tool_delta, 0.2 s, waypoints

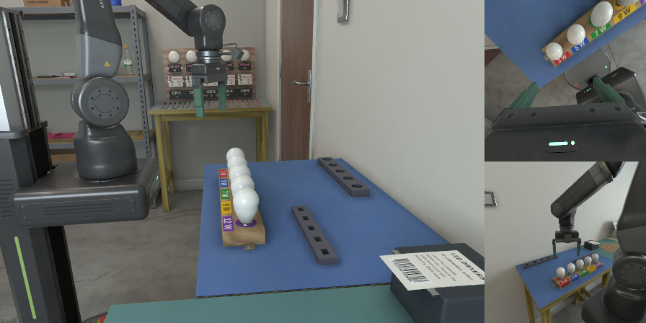R -86 136 962, 0 100 0, -43 0 -90, 110. Base. Camera 1148, -1 29 96, 100 2 0

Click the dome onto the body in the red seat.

R500500501500500500500 B500500500
